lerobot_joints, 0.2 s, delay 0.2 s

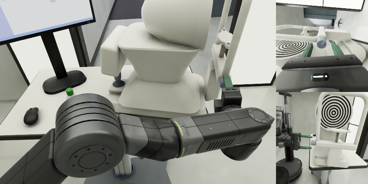R joints -17 62 37 95 62 160, 769 431 214, 20 98 0, 15 -3 -99, 64. Torso joints 445. Camera 498 -89 627, -4 78 -63, 100 1 -6
{"j1.pos": -17.1, "j2.pos": 62.5, "j3.pos": 37.0, "j4.pos": 95.2, "j5.pos": 61.8, "j6.pos": 160.4, "grip.pos": 58, "t1.pos": 445.0}

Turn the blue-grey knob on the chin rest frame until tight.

{"j1.pos": -10.4, "j2.pos": 57.7, "j3.pos": 46.6, "j4.pos": 95.7, "j5.pos": 68.9, "j6.pos": 155.7, "grip.pos": 58, "t1.pos": 445.0}
